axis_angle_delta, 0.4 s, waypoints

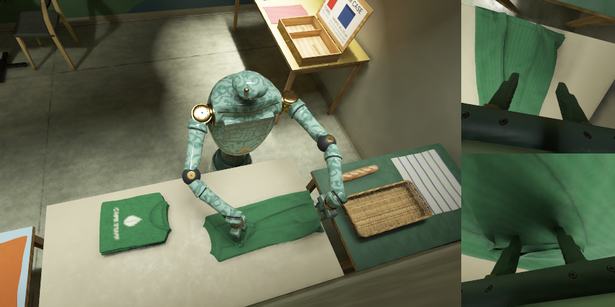R 600 -135 825, 21 25 -95, -78 63 0, 54. L 640 254 1012, 0 0 -100, 100 -1 0, 60. Base. Camera 911 -401 2293, -48 20 -86, 26 96 8

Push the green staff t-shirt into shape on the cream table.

right position: 0.2 0.2 0.0
left position: 0.0 0.0 0.0
base: 0.0 0.0 0.0
